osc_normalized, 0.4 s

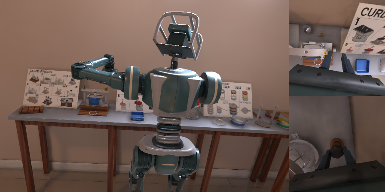R 616 -273 61, -1 0 -100, 100 0 -1, 38. L 498 378 235, 34 -5 -94, -18 -98 -1, 30. Base. Camera -964 198 690, 93 -5 -35, -3 -100 8

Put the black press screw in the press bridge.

[-0.015, 0.015, 0.414, 0.000, -0.003, -0.050, 0.48, 0.000, 0.000, 0.000, 0.000, 0.000, 0.000, 0.45, 0.000, 0.000, 0.000]
